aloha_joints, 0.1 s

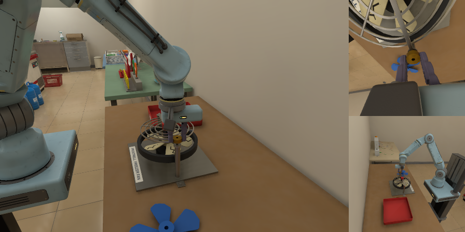R joints 48 32 36 111 -40 53 -93, 496 -165 146, 0 0 -100, 99 -15 0, 25. Torso joints 522. Base. Camera 356 -621 429, 28 87 -41, 95 -31 -2
[0.831, 0.560, 0.633, 1.933, -0.694, 0.925, -1.617, 0.35, 0.522, 0.000, 0.000, 0.000]

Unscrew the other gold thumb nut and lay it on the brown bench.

[0.826, 0.554, 0.638, 1.907, -0.691, 0.960, -1.632, 0.22, 0.522, 0.000, 0.000, 0.000]
